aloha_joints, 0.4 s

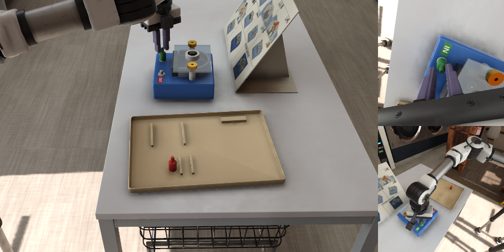R joints 1 101 -106 82 -77 76 145, 705 363 109, 0 0 -100, 93 38 0, 18. Torso joints 594. Base. Camera 534 -769 750, 17 75 -64, 98 -22 0
[0.018, 1.757, -1.849, 1.427, -1.342, 1.329, 2.539, 0.17, 0.594, 0.000, 0.000, 0.000]

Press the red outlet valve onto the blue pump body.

[0.216, 1.833, -1.798, 1.625, -1.306, 1.335, 2.521, 0.23, 0.594, 0.000, 0.000, 0.000]
